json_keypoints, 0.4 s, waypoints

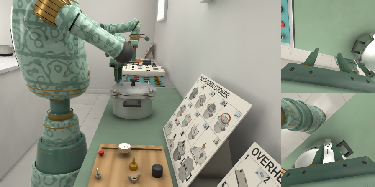R 301 118 162, 0 0 -100, 56 83 1, 27. L 412 328 254, 0 0 -100, -13 -99 0, 60. Base. Camera 242 -1114 422, 15 95 -27, 99 -14 4
{"right": {"points": [300.5, 118.0, 282.5, 287.7, 98.8, 162.3, 314.3, 138.0, 162.6]}, "left": {"points": [412.5, 327.8, 374.1, 406.9, 288.3, 254.0, 417.2, 367.9, 254.2]}, "base": [0.0, 0.0, 0.000]}

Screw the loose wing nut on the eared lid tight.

{"right": {"points": [300.9, 117.5, 277.0, 287.5, 96.7, 156.9, 315.7, 138.4, 157.1]}, "left": {"points": [411.8, 329.1, 374.0, 406.3, 289.6, 253.9, 416.6, 369.1, 254.0]}, "base": [-0.1, 0.1, 0.000]}
